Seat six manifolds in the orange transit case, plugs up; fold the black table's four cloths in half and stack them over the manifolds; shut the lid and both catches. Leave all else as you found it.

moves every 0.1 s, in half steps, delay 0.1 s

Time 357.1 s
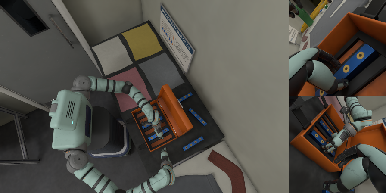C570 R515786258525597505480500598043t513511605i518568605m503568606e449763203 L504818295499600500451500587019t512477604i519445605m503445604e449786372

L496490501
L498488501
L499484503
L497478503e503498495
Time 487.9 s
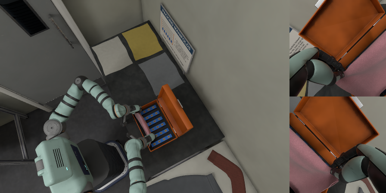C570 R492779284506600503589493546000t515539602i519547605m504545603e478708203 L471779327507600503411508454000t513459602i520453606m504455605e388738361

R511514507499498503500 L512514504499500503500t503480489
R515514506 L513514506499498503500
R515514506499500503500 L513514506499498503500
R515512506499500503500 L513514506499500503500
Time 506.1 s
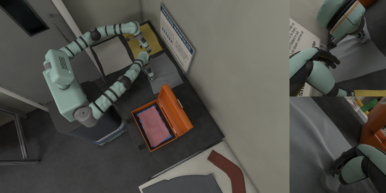C570 R492824409500600500544500410000t514541600i517547603m503551603e450754367 L480795455500600500421500562059t512496604i518424605m503424605e391757466

Rt500489504m500504502
Rt500501500i500497500m500500501
Rt500497502i500502502m500500502
Ri500500501m500497501
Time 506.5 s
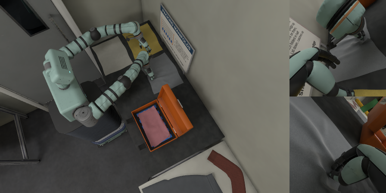C570 R491823409501600500544499410002t513535602i517548604m503551604e450754367 L480795455500600500421500562059t512496604i518424605m503424605e391757466

Rt500498501m500501501
Rt501512495i500493497m500496498
Rt502521490i499487494m500493497
Rt503523488i499484493m500492497
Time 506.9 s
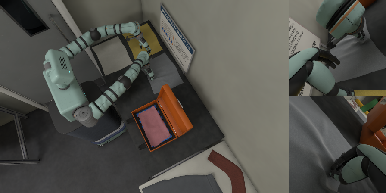C570 R492823409501600500544499410000t513538602i517546604m503549604e450754367 L480795455500600500421500562059t512496604i518424605m503424605e391757466

Ri499485493
Rt501491504i501503501m500502502
Rt500493505m500499503
Rt500492505m500499502
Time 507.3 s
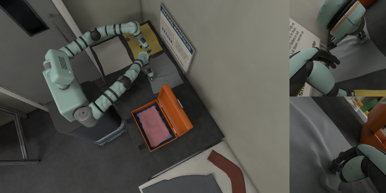C570 R491824409501600500544499410000t512543600i520543603m503545603e450754367 L480795455500600500421500562059t512496604i518424605m503424605e391757466

Rt501496503m500497501
Rt501500501m500502500
Rt501505498i499497499m500498499
Rt502515493i499489496m501495498
Rt504524486i499483492m501491496
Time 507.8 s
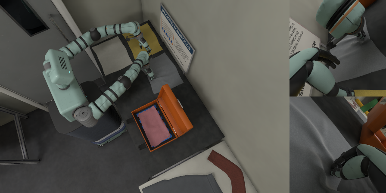C570 R491823409501600500544500410000t512539604i518549605m503545605e450754367 L480795455500600500421500562059t512496604i518424605m503424605e391757466

Rt503523486i499482492m501491496
Rt504521487
Rt503513493i499486495m500495498
Rt501499499i501493498m500500499
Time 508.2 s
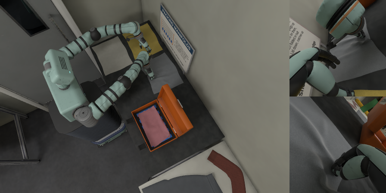C570 R492823409501600500544499410000t512544602i517548605m504542604e450754367 L480795455500600500421500562059t512496604i518424605m503424605e391757466

Rt500489502i501498500m500504501
Rt500489502i501499500
Ri500499500m500504501
Rt500493501i500501500m500505500
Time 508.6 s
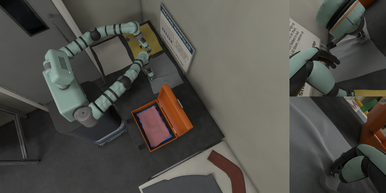C570 R492823409501600500544499410000t513536603i518548605m504545605e450754367 L480795455500600500421500562059t512496604i518424605m503424605e391757466

Ri500502500m500505501
Rt500496501i500503500m500504501
Rt500494501i500505501m500504501
Rt500493501i500505501m500505501
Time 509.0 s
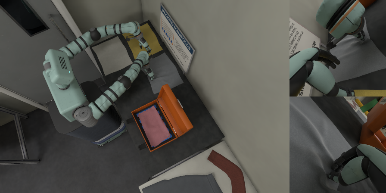C570 R491823409501600500544499410005t512531604i518549605m504549605e450754367 L480795455500600500421500562059t512496604i518424605m503424605e391757466

Ri500506501m500505501
Rt501492501i500507501m499506501
Rt501490501i500509501m499508501
Rt501489501i500509501
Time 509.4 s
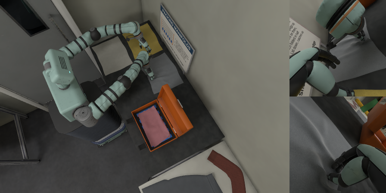C570 R491823409501600500544500410011t513528604i518551605m503552605e450754367 L480795455500600500421500562059t512496604i518424605m503424605e391757466

Ri500509500m500507501
Rt500489501i500510500m500507501
Rt500490501m500507501
Rt500487500i501508500m500509501
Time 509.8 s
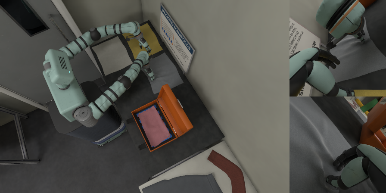C570 R491823409501600500544500410024t513522604i517560605m503558605e450754367 L480795455500600500421500562059t512496604i518424605m503424605e391757466

Rt500488500
Rt500486500i501506500m500510501
R496502495t500489500
Rt500488500i500505500m501511501
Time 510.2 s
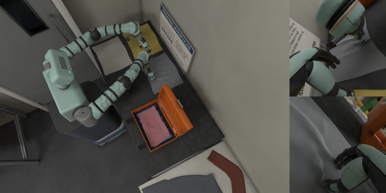C570 R491823409501600500544500410038t513514604i518567605m503563605e450754367 L480795455500600500421500562059t512496604i518424605m503424605e391757466

Ri499503500
Rt499487500i499504500m500513501
R494502496
R492502494t499486499m500512500
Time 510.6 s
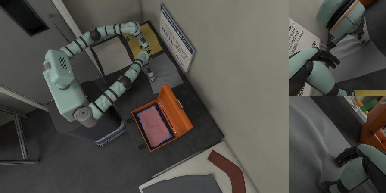C570 R491823409501600500544500410047t513510604i518571605m504569605e450754367 L480795455500600500421500562059t512496604i518424605m503424605e391757466

R490502495498500501500i500499500m500510500
R490502495t499484499i500501500m500511500
R487502494500500500500t498485499
R487502494t497484499i500504501m500506500
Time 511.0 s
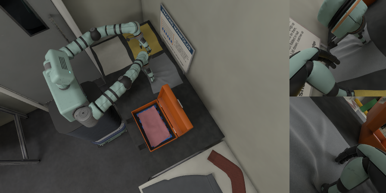C570 R490823408501600499543499410059t515505604i518572605m504580605e450753367 L480795455500600500421500562059t512496604i518424605m503424605e391757466

R487502494m499503500
R485502492t498500500i500496500m499500500
R480504492t498513500i500489499m499494500
R475504489t499525498i499483498m500490500
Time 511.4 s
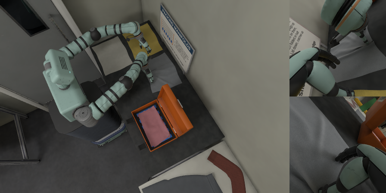C570 R489823407501600500543499410065t516499605i518573606m504582605e452751365 L480795455500600500421500562059t512496604i518424605m503424605e391757466

R472504484t498532496i499481497m500488500
R472504480t496524497i500488498m500490500
R474504479t496514498m500492500
R475502481t497503500i500497501m499492500
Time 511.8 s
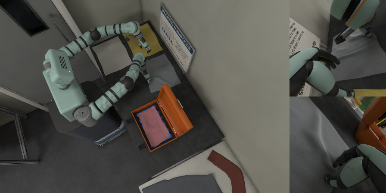C570 R483823405501600500544499410024t516526602i517554603m504570604e455747363 L480795455500600500421500562059t512496604i518424605m503424605e391757466

R473500484t498497501i500499501 L499496496
R472500484t498496501i500500501m499496501
R470502485t498495501
R472502484i500501501
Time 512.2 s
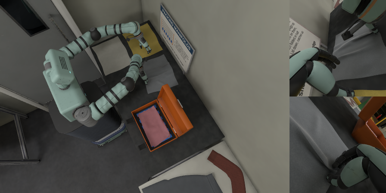C570 R478823402501600500544499410020t515525603i517553604m504564604e457744360 L480795455500600500421500562059t512496604i518424605m503424605e391757466

R478502486t498496501
R484502491t497496501i500501501
R489502493
hold
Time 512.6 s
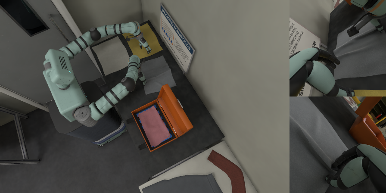C570 R475823401501600500544499410022t516523603i518553605m504563605e458743359 L480795455500600500421500562059t512496604i518424605m503424605e391757466

hold
Rt497497501
R497502497
hold
R497500497
Rm500499501
hold
Rm500499500
R497500497
hold
R497498497
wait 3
R497496497
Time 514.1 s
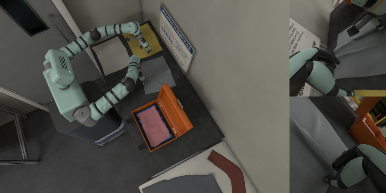C570 R475823401501600499543499410023t515522604i517553605m504562605e458743359 L480795455500600500421500562059t512496604i518424605m503424605e391757466

R497494499
R499490498
R502486499t499497500i500507500m500499500
R503482503t500492500i500513500m500504500
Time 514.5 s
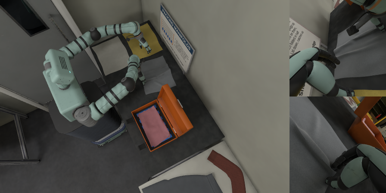C570 R475822401501600499544499410025t513520604i517554605m504562605e458742359 L480795455500600500421500562059t512496604i518424605m503424605e391757466

R504482507500502500500t500487500i500517500m500510500
R509482509500506500500t500485500i500516500m500514500
R512482511503508501500m500510500
R513482513503506501500t500494500
